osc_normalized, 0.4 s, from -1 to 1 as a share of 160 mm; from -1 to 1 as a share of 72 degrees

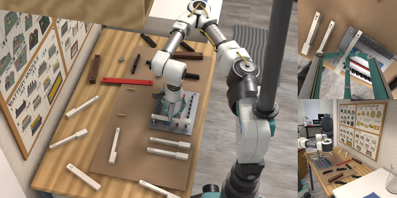R 315 -214 66, 2 1 -100, -20 -98 -1, 8, tips 0 -16 199, 6 5 198, -7 5 198. Base. Camera 367 888 1513, 3 -64 -77, -100 -3 -1

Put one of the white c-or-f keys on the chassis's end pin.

[-0.003, 0.002, -0.095, 0.000, 0.000, 0.000, 1.00, 0.000, 0.000, 0.000, 0.000, 0.000, 0.000, 0.000, 0.000, 0.000, 0.000, 0.000, 0.000]
